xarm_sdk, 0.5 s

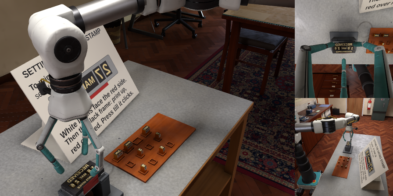R 554 182 140, 0 0 -100, -63 -78 0, 68, tips 0 -41 199, 35 20 199, -35 20 199. Base. Camera 190 571 650, 37 -75 -55, -89 -45 0
arm.set_servo_cartesian([554.1, 182.1, 139.8, -180.0, 0.3, -39.0])
arm.set_gripper_position(332)
arm.move_thumb(0.0, -40.7, 199.1)
arm.move_index(35.1, 20.1, 199.2)
arm.move_middle(-35.0, 20.0, 199.1)
base.move(0.0, 0.0, 0.0)

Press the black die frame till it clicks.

arm.set_servo_cartesian([554.1, 182.8, 195.3, -180.0, 0.3, -39.0])
arm.set_gripper_position(340)
arm.move_thumb(0.0, -41.3, 199.1)
arm.move_index(36.0, 20.6, 199.3)
arm.move_middle(-35.9, 20.4, 199.1)
base.move(-0.1, 0.1, 0.0)
